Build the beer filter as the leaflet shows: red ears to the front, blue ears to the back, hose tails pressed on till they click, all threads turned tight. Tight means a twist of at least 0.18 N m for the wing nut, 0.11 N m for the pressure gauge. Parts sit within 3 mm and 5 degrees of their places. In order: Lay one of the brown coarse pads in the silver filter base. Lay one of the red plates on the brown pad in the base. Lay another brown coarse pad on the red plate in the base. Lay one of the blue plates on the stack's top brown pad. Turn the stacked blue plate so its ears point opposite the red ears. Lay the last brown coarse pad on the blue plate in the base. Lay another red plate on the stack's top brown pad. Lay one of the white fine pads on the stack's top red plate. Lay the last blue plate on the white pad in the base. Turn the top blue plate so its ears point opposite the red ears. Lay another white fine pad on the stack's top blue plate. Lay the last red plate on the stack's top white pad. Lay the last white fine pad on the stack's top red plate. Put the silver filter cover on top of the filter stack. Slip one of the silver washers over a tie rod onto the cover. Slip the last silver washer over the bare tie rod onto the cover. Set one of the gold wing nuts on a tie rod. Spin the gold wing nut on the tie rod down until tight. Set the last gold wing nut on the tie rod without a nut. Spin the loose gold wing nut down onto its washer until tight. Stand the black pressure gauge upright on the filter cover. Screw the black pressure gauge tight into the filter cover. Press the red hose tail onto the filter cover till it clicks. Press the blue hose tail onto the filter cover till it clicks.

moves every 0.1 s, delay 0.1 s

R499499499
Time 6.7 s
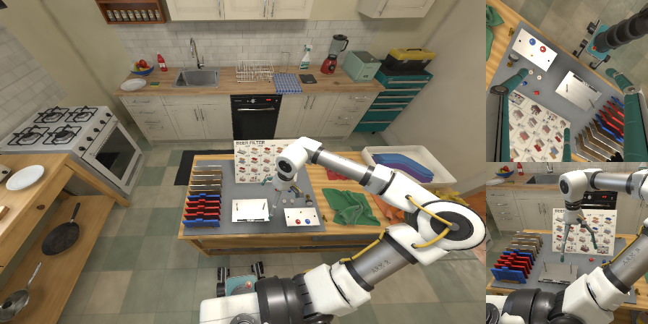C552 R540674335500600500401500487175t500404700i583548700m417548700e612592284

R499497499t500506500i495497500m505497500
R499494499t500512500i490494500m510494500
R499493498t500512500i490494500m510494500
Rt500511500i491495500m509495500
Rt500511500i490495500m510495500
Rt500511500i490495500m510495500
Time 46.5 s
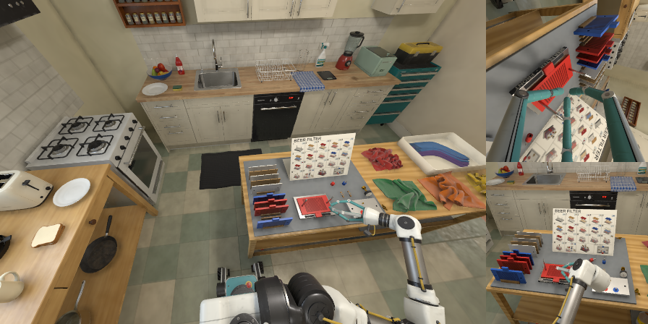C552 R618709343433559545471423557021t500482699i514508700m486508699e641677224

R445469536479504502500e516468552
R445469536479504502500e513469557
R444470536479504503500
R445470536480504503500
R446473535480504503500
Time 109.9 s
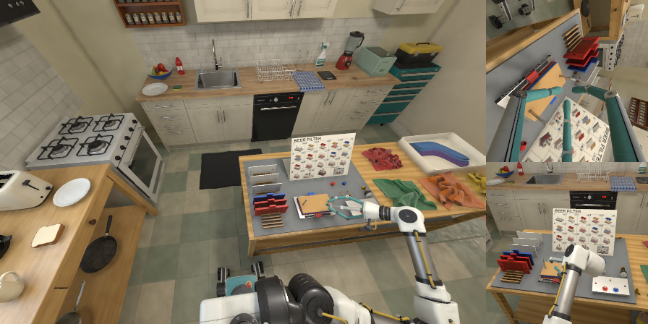C552 R609699340432563537474431568024t500481699i516509699m484510699e643668225

R433475509474505501500
R434483510474505501500
R435493509474505501500
R436506510474505501500
R436516509474505501500
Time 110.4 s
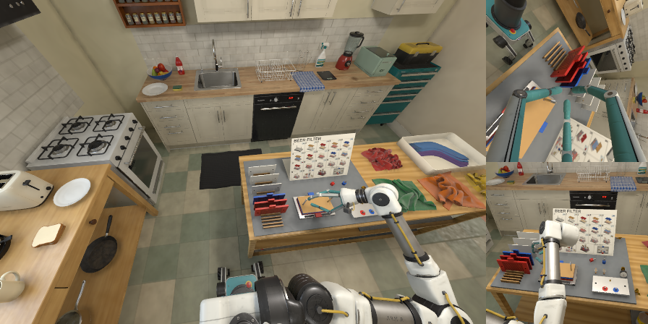C552 R584694343433572518479459589024t500481699i516509699m484510699e646660243

R436524510473505501500
R437528509474505501500
R444529508477505500500
R455526505481504500500
R470520502
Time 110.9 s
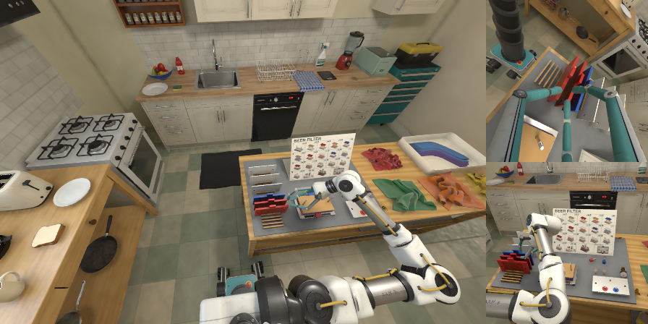C552 R561704345434575497485492599024t500481699i516509699m484510699e645655265

R483514500
R492507500498501501500
hold
hold
R499499499500500500500
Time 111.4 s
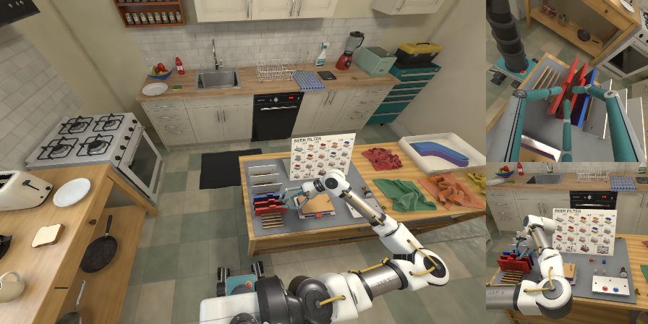C552 R555709345433574492487499599024t500481699i516509699m484510699e644654269

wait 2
R499503498
R498508498
R496518497
R493525497
R491527497
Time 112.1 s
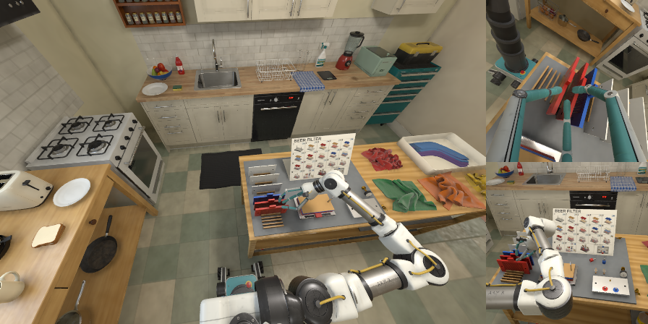C552 R555712345433574492487500599024t500481699i516509699m484510699e644655269

R490523497t500503500i498499500m502499500
R491516497t500505500i496498500m504498500
R493509498500500499500t500505500
R495504498t500505500i496498500m504498500
Rt500505500i496498500m504498500
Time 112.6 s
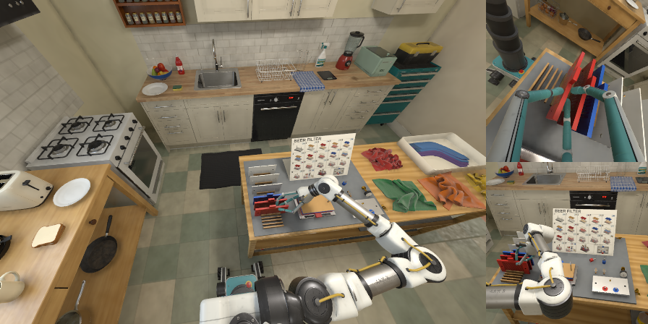C552 R552720344434574491487500599016t500486700i513508699m487508699e643656270

Rt500499500i496497500
Rt500502499i499498499m501499499
Rt500515494i484490493m515490493
Rt500529488i470482484m529482484
Rt500536483i462476476m538476477
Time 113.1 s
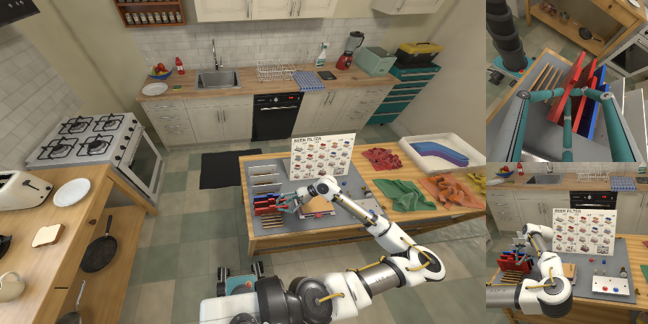C552 R551720344434575491487500599005t500489699i504506697m495506697e643656270

Rt500535483i468475479m532476479
R499497499t500535483m532475479
R499492499t500534485i470474480m531474480
R499483499
R499467499
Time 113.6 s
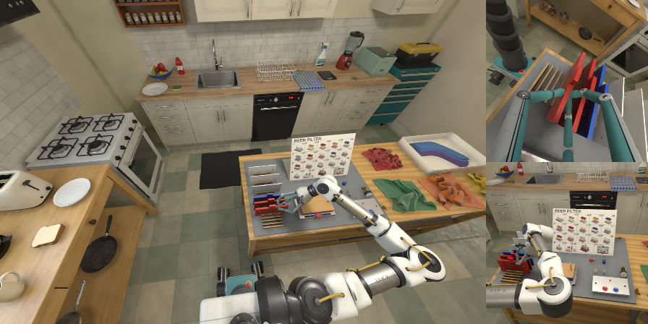C552 R551719344434575491487500599003t500489698i503506697m496506697e643655270

R499452499t500534484i470473479m530473480
R499440499
R500435499i471472479m529473480
R502435498502499501500
R506440497504500501500
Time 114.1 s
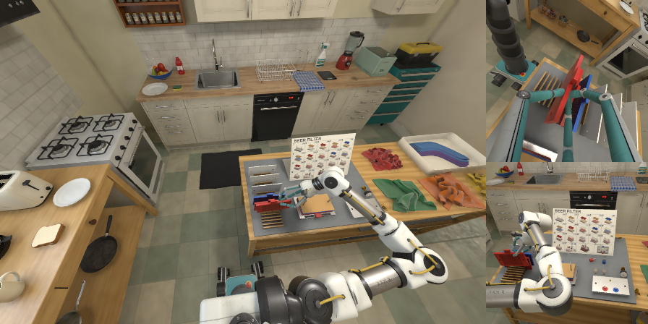C552 R552698344434575492487499599003t500489698i503505697m496505697e643653270

R513452496510500502500i472472480m528473481
R522465495515500503500e506506467
R530477494520500504500e508513453
R535484494523501504500i473472480m527472481
R537488494525501504500
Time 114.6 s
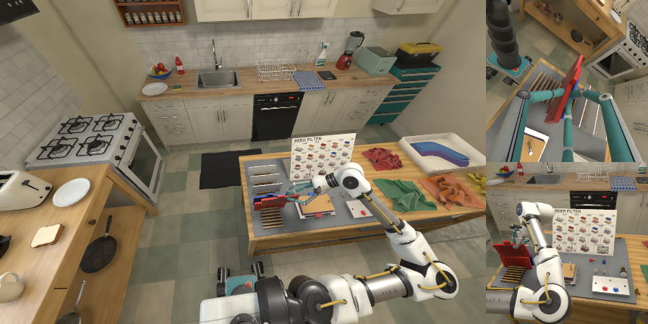C552 R560683343431572506488480597003t500489698i503505697m496505697e646654258

R537490493526501504500i474471481
R538491494526501504500
R539492494526501504500i475471481m526472482
R539492494526501504500
R538493494526501504500
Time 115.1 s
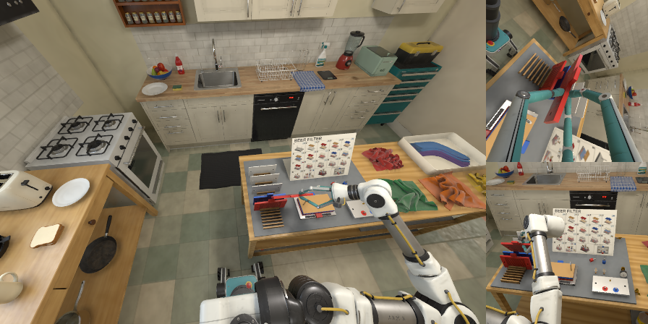C552 R575679344427561531491447585003t500488698i504504697m496504697e646660235

R538496495527501504500t500536483i476472482m524472483e487538457
R538500495527501503500e486544461
R538508495527501504500e483547465
R537516495526501504500e482543467
R537521496526501504500i477471482m523472483
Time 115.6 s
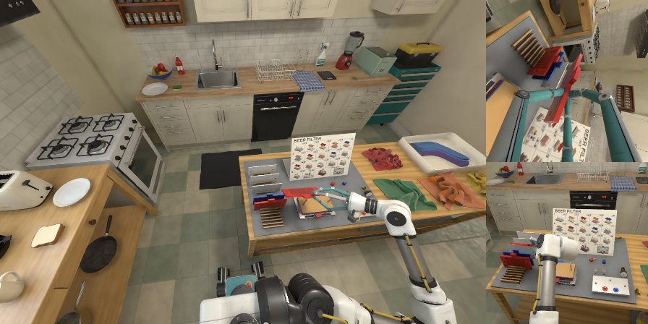C552 R590680344425542550496421561003t500488698i504504697m496504697e640675220

R537524496526501503500
R538525497526501503500
R537526497526501503500i478471483m522472484
R538526497526501504500
R538527497526501504500e478552505
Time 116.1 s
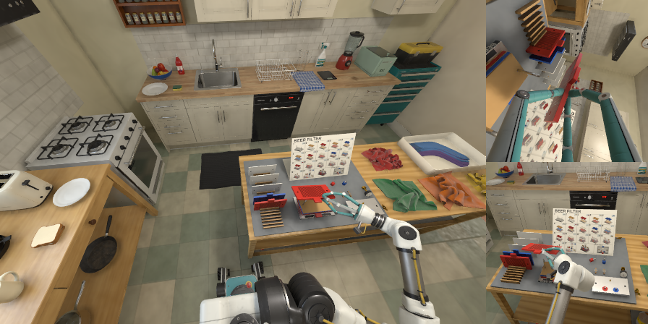C552 R605688344424519562502405531003t500487698i504503697m496503697e633691213

R537527498526501504500t500538482i479471483m521472484
R535526498526501503500
R530525499523501503500t500537484i465479478m534479478
R524522499518501502500
R515517499512501502500
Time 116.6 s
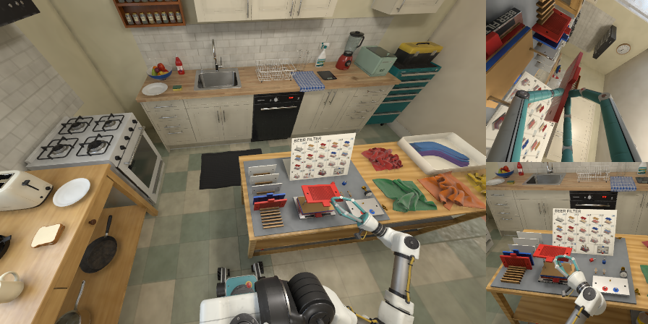C552 R618697344424494565507400499003t500488698i503505697m496505697e625708218

R507511499
Rt500535484i466477477
R500501499
hold
hold
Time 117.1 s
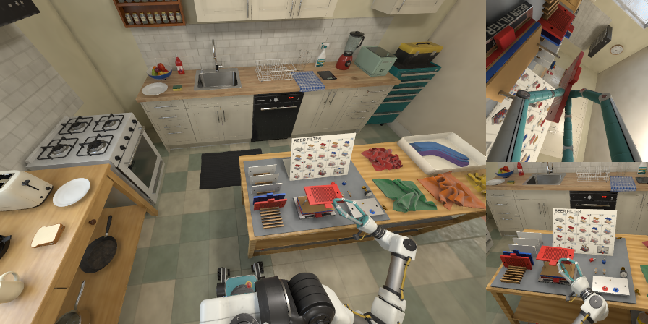C552 R621700344425490565508401493003t500488698i503505697m496505697e624711220

hold
R499505500500499499500
R499511500499499498500
R499518501498498497500
R498519501
R498517501498499498500
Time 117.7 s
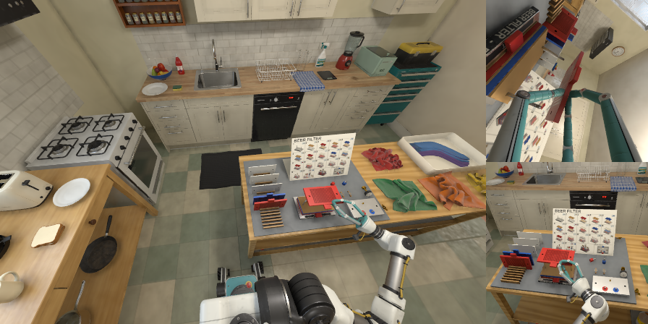C552 R621705344423492564506400495003t500488698i503505697m496505697e624711221

R498514501498499498500
R498510500
R498506499
R499503499
R499501498
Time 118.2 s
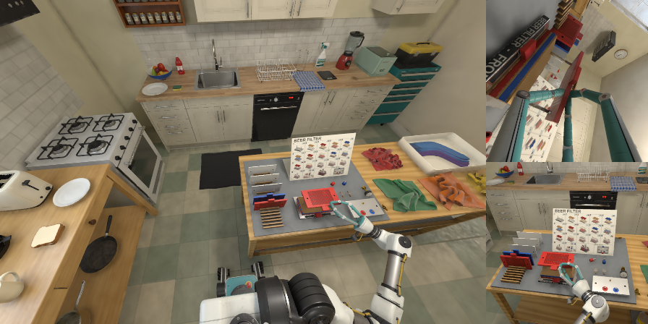C552 R620710345423495563504400497003t500488698i503505697m496505697e625711222

hold
R500499499
R500499499
R500499500
R499500500
R498500500
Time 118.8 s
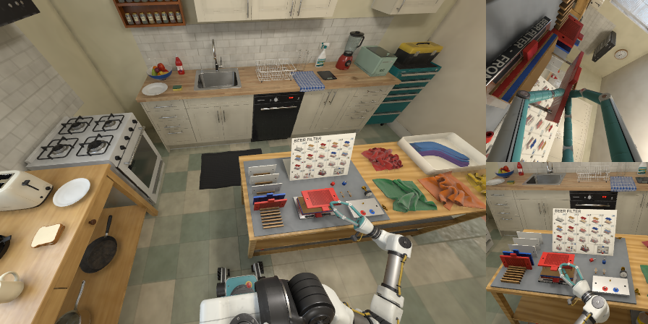C552 R621710345423495563504400497003t500488698i503505697m496505697e625711222

R498501499
R498502499
hold
hold
hold
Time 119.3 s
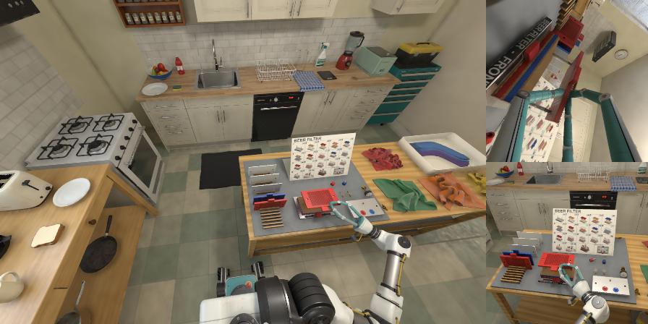C552 R620711345423495563504400497003t500488698i503505697m496505697e624712222

R499499499
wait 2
R499499499t500518493i482488490m518488490
R498500499t500501500i500500501m500500501
R498502499499500499500t500499500i501500500m499500500
R498504500498500497500t500498500i501500500m499500500
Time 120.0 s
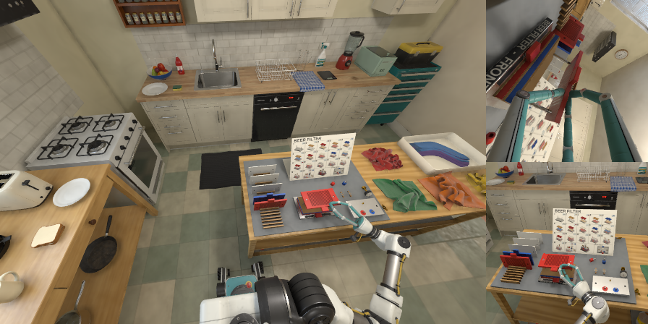C552 R620712345423495563504400497006t500487698i504507698m495507698e624712222

R498506500495500493500t500499500i501500499m499500499
R497507501491500489500t500499499i502500499m499501499
R496508502488500486500t500492500i511504500m490504500
R495509502486500483500t500490500i512504501m489504501
R495511503486500482500t500490501i510504502m490503502
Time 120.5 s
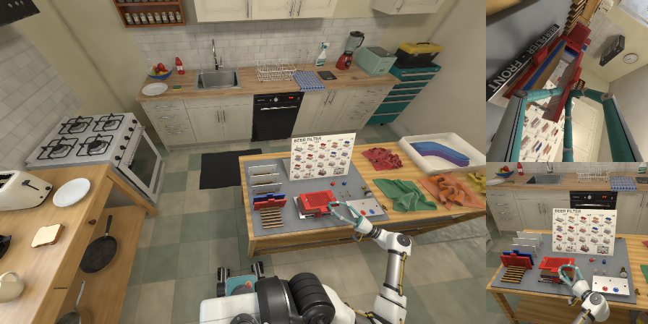C552 R620716345423510563493400506019t500480699i511509698m489509697e628705220

R496513502486500482500t500494501
R500511498488500486500t500497501i502501501m497501501
R505508494491500490500
R510503489495501494500t500502500i501500500
R514502487
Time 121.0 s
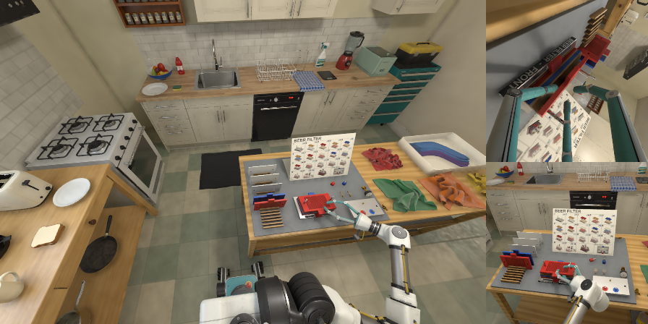C552 R620722345427534559473406522034t500474699i518511699m481511699e633696218

R513500488t500499500
R510498491
R505498494t500502500
Rt500504500
hold
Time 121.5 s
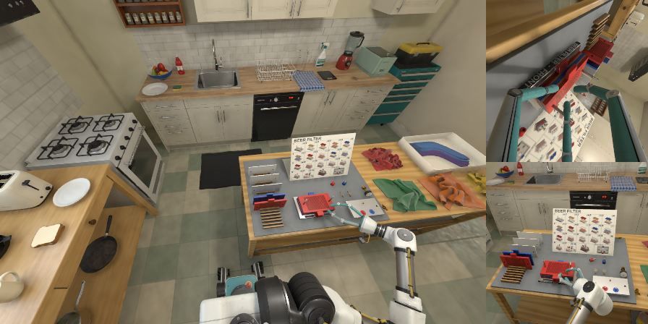C552 R625722341428537559472407523034t500474700i519511699m481511699e632696217

hold
Rt500501500
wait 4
R498499501
hold
hold
hold
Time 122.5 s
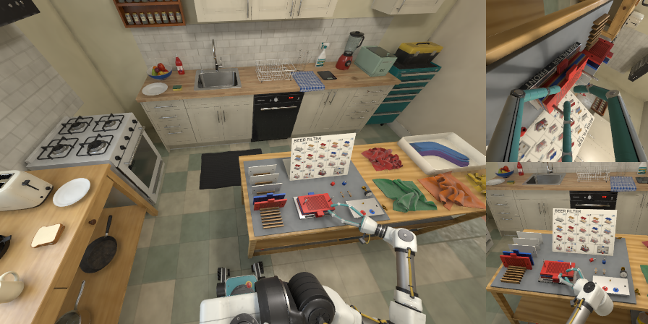C552 R625722341428537559472407523031t500478699i519511699m481511699e632696217

hold
R499491498497500500500t500503500i498498500m502499500
R499482498493500500500t500504499i495497499m504497499
R498465496486501501500t500515495i482489493m518489493
R496453497480502501500t500501500i499499500m501499500e517466509
R487447502476503501500t500510497i488493496m512493496
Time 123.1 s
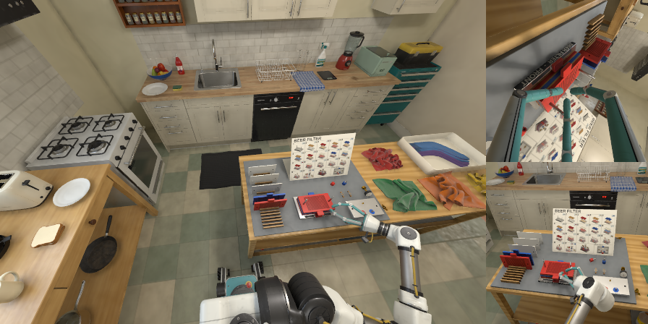C552 R625715340429543556473410534006t500488696i507504695m492504695e635690217

R475449509474504501500t500493503i509505504m492505504
R460457519474504501500t500496502
R449466526475503502500
R443472531476503502500e518464545
R440475533476503502500e516466551
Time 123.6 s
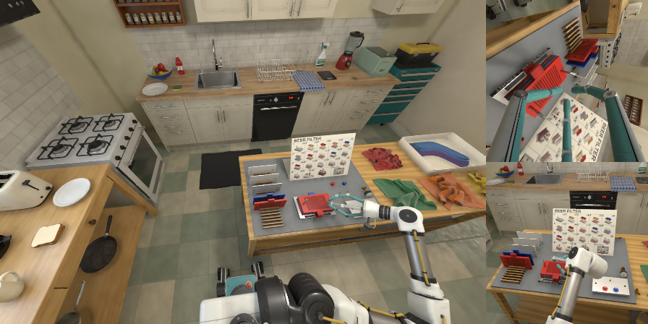C552 R611700346430559541475427563023t500482700i516509699m485509699e642674227

R438476534476504502500e513467558
R437477535475504502500e510466564
R437480535476504501500
R439486535476503501500
R441496536477503501500
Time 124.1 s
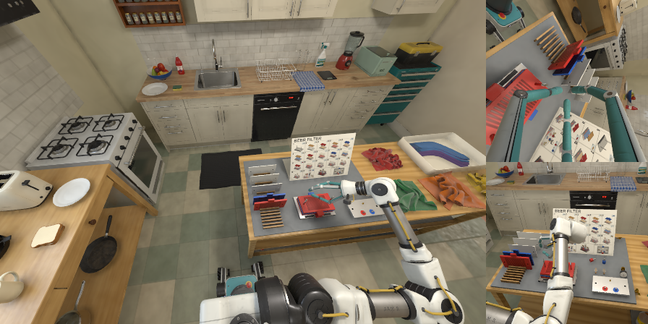C552 R588693358431569523480451585023t500482700i516509699m485509699e646661251

R442506537477503502500
R444515537477503502500
R444521537477504502500
R445523538478504501500
R446525537479504501500e470481573
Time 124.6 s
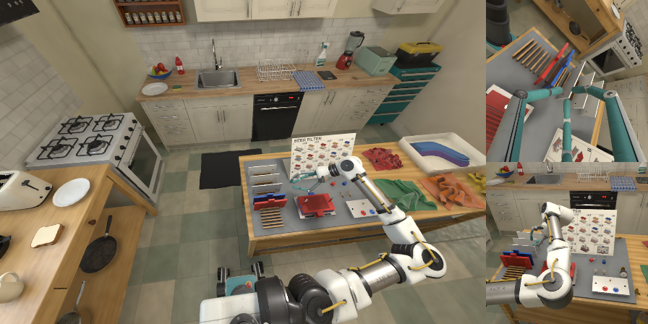C552 R566698371430572503484480597023t500482700i516509699m485509699e640650279

R452525533481503501500e468483565
R460523527484502501500e470491554
R473518517e479496537
R485512509495501500500
R494507503
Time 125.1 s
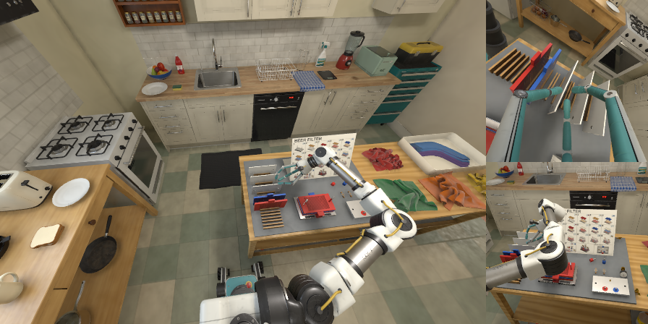C552 R552707379430571491486499599023t500482700i516509699m485509699e630645298

hold
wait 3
R499498498
hold
R499498498
R499498497
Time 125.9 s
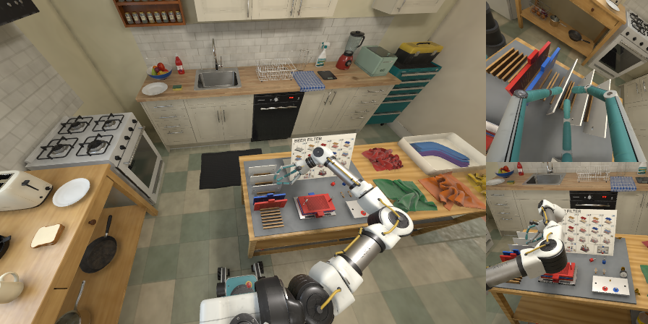C552 R552708380430571491487500599023t500482700i516509699m485509699e630646299

hold
hold
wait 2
R498503498
R498508498
R496517497
